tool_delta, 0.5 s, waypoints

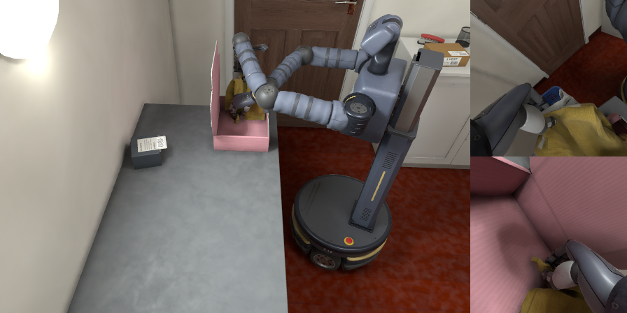R 23 1045 1332, -15 94 30, -98 -12 -13, 0, tips 15 41 123, 21 56 125, 4 56 125, -12 51 121, -27 53 110. L 54 942 1484, -2 97 -22, -13 -22 -97, 2, tips 15 -33 125, 21 -50 125, 3 -50 127, -13 -47 122, -28 -49 109. Base. Camera 1879, 1 70 71, 100 -1 0

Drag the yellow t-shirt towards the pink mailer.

R491524453474500508499t501513495i499490496m500495498r500500501l500500500 L500500500500500500498t503475491i499512495m502507496r500500500l500499500 B500500500
